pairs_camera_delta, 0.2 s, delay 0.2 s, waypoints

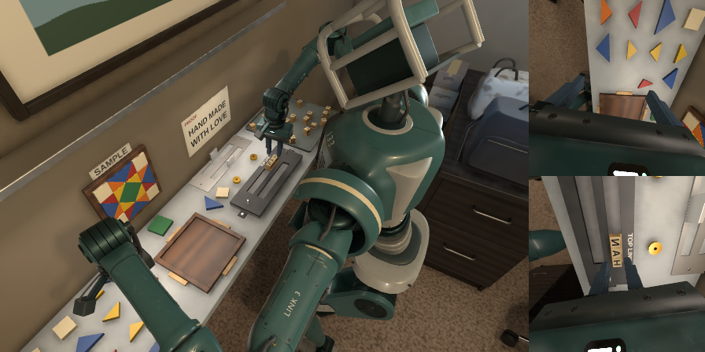R 34 -84 1082, 1 68 74, -93 -26 25, 26. L -251 243 649, 0 68 73, -77 -46 43, 110. Base. Camera 802, -1 -68 -73

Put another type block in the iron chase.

R: position x=+50 y=-66 z=+61 rotation rx=-0.3 ry=-15.4 rz=-16.1 grip=+1 | L: position x=+0 y=+0 z=+0 rotation rx=+0.0 ry=+0.3 rz=+0.2 | base forward=-1 left=+0 turn_left=+0.0
